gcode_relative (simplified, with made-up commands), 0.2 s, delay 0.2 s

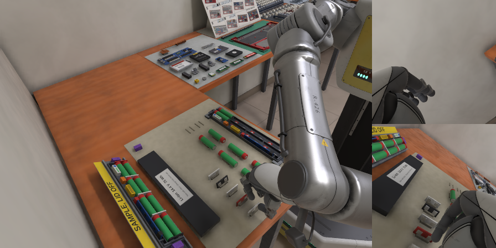R 669 -10 35, 0 -13 -99, -10 -99 13, 4, tips 17 36 122, 19 66 124, 7 47 80, -11 43 71. L 625 300 306, 0 0 -100, -100 0 0, 104, tips 9 10 133, 25 -112 135, 6 -113 135, -11 -113 131. Base. Camera 930 140 530, -41 -64 -65, -79 61 -10

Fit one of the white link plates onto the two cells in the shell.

T1 G91 G1 X1.0 Y-1.0 Z-5.3 A0.0 B0.0 C0.0 S4.2
